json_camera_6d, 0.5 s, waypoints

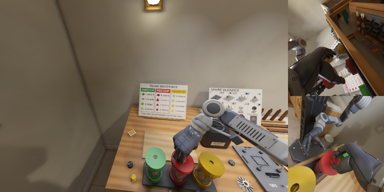R 167 261 409, 0 87 50, -88 24 -41, 13, tips 14 33 124, 24 60 125, 6 63 126, -10 43 56, -22 42 51. L 162 407 391, 8 -34 94, -100 -4 7, 90, tips 15 6 124, 21 -100 126, 4 -100 125, -12 -100 122, -28 -99 105. Base. Camera 615, 0 -87 -50
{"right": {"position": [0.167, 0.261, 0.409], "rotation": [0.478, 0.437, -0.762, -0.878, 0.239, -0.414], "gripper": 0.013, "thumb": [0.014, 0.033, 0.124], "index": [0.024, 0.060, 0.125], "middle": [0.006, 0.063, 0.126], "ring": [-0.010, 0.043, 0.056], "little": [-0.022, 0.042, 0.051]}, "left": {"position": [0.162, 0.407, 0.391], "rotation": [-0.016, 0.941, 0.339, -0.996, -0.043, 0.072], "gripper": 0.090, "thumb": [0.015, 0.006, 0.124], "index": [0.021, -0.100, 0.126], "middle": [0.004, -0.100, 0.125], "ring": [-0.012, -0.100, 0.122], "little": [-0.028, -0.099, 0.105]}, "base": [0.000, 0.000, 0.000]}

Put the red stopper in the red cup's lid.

{"right": {"position": [0.169, 0.279, 0.417], "rotation": [0.478, 0.431, -0.765, -0.878, 0.245, -0.411], "gripper": 0.001, "thumb": [0.018, 0.060, 0.112], "index": [0.021, 0.048, 0.121], "middle": [0.006, 0.047, 0.118], "ring": [-0.010, 0.043, 0.056], "little": [-0.022, 0.042, 0.051]}, "left": {"position": [0.163, 0.407, 0.392], "rotation": [-0.017, 0.941, 0.339, -0.996, -0.044, 0.072], "gripper": 0.091, "thumb": [0.015, 0.007, 0.124], "index": [0.021, -0.100, 0.126], "middle": [0.004, -0.100, 0.125], "ring": [-0.012, -0.100, 0.122], "little": [-0.028, -0.100, 0.105]}, "base": [0.000, -0.001, -0.001]}
